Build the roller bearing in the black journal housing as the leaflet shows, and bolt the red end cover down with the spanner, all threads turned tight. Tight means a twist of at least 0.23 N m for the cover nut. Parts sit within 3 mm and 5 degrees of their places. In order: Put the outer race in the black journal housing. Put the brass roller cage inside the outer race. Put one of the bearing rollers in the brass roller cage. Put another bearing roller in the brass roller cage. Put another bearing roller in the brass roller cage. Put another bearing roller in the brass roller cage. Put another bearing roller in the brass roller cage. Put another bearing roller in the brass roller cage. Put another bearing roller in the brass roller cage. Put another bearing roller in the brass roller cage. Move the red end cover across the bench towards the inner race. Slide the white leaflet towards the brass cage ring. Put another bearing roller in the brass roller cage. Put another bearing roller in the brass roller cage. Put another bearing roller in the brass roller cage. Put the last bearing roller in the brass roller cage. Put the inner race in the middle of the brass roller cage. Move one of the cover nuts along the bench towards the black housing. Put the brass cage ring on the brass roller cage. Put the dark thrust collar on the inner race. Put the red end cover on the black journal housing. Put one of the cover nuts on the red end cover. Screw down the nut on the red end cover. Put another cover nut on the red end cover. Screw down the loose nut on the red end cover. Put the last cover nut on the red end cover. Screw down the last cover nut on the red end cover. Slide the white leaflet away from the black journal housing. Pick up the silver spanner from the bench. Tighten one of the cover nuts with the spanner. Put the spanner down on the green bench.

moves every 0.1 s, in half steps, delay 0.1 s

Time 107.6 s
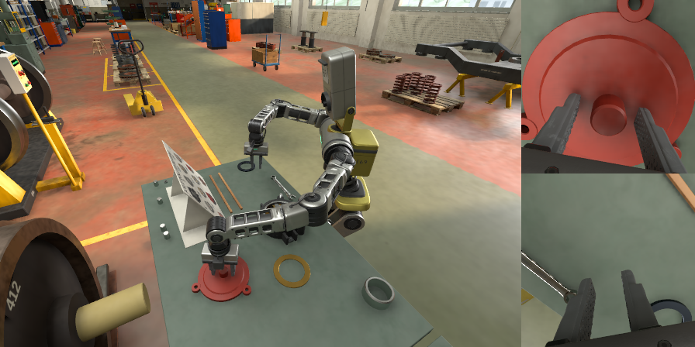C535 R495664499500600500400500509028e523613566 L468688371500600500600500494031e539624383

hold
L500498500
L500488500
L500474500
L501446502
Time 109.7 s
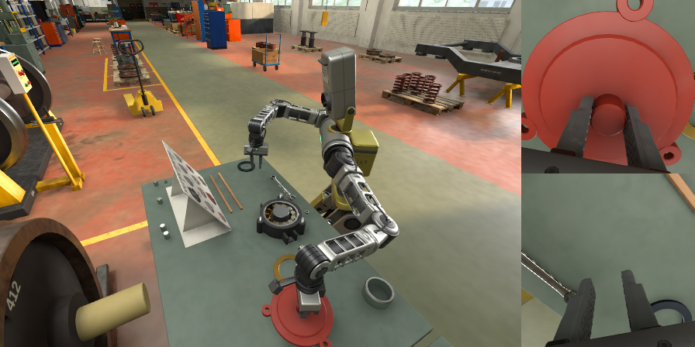C535 R495664499500600500400500509028e523613566 L534674332499600501486499599031e593633374

L565504460499450498500
L539516475500468500500
L520528490500486500500
L505532497
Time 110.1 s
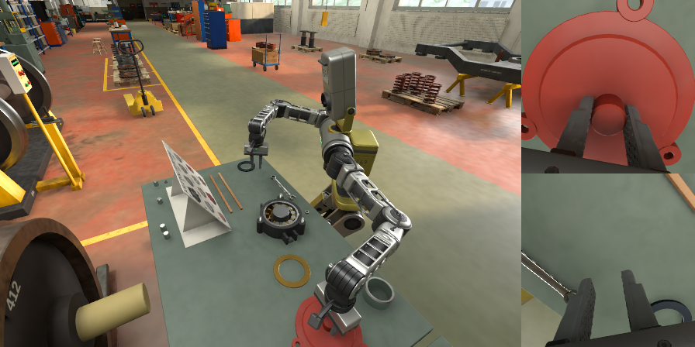C535 R495664499500600500400500509028e523613566 L546677324500600500455499589031e597633375

L503534501
L501532502500500500500
L498528501
L498518501e498512501
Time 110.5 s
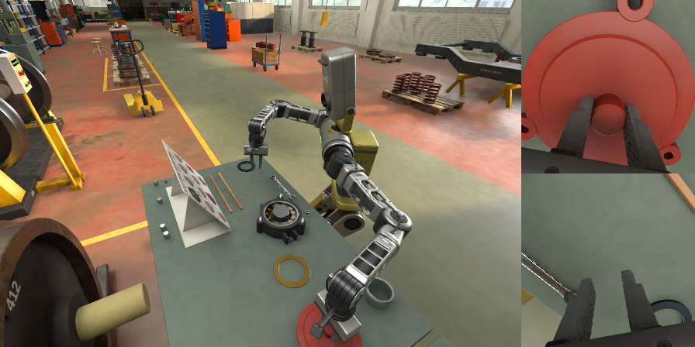C535 R495664499500600500400500509028e523613566 L547685324500600500454500589031e598634375

L498506501
L501498502
L501496502
hold
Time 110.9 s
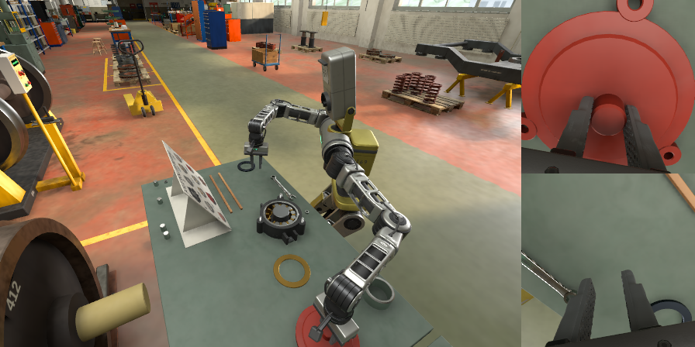C535 R495664499500600500400500509028e523613566 L547688324500600500454500589031e598635376

L500496500
hold
L500498500
hold
L500500500
L500504500500500500519
hold
L500502500
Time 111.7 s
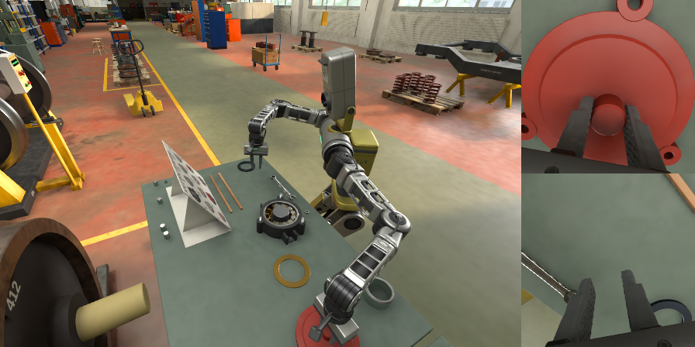C535 R495664499500600500400500509028e523613566 L547688324500600500454500589049e597635375

hold
L501498502
L500490500
L500478500
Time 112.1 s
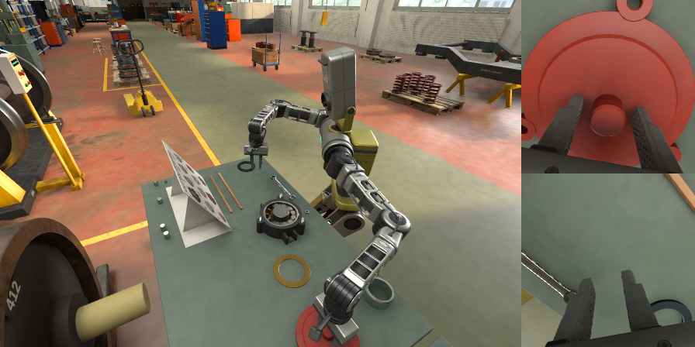C535 R495664499500600500400500509028e523613566 L547688324500600500454500589050e598635376

L500450500
L501424502
L500422504500502500500
L496436513500506500500e502474499
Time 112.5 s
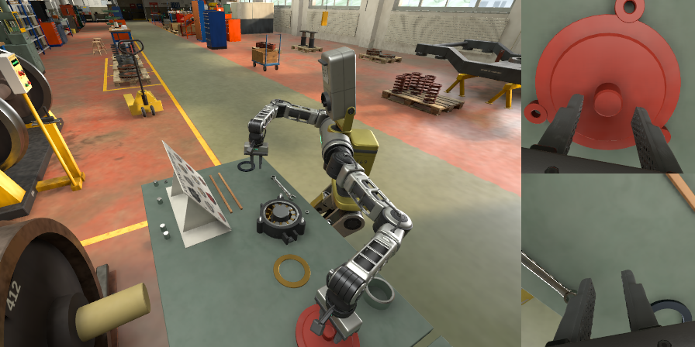C535 R495664499500600500400500509028e523613566 L547675325500600500454500589050e597631375

L489460539500518500500e520470503
L484482569500530500500e532466510
L475494596500542500500e535474511
L471498614502550499500
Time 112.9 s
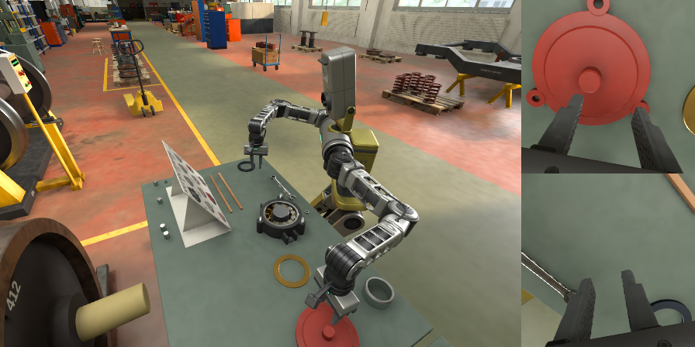C535 R495664499500600500400500509028e523613566 L544668336500600499470501596050e603625377

L468498622502554499500
L468496622502554499500e512488505
L466498623503554501500e501482502
L466498623503556501500e487494496
